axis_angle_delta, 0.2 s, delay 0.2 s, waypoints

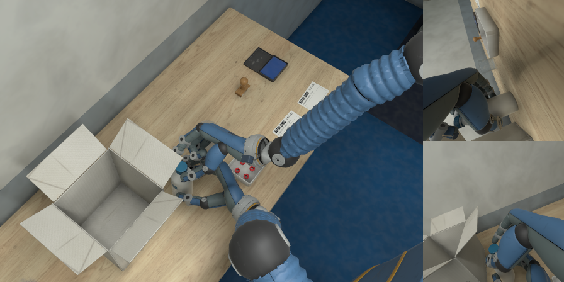R 765 -11 206, 35 68 -65, 89 -46 0, 22, tips 27 41 198, 28 109 200, 11 70 119, -18 65 106. L 759 -12 77, 82 47 -31, -49 87 0, 60, tips 26 -31 198, 36 -117 200, 7 -117 200, -22 -116 194. Camera 417 380 1329, 26 -40 -88, -80 -60 4

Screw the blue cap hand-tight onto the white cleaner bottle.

right position: 0.2 -0.3 0.0; rotation: 0.03 -0.01 1.00 19.6; gripper: 2.3; thumb: 0.0 0.0 0.0; index: 0.0 0.0 0.0; middle: 0.0 0.0 0.0; ring: 0.0 0.0 0.0
left position: 0.0 0.0 0.0; rotation: -0.50 -0.37 0.79 0.6; gripper: 4.5; thumb: 0.2 -2.6 -0.5; index: 0.1 1.4 -0.3; middle: 0.0 0.9 -0.2; ring: 0.0 0.4 -0.1
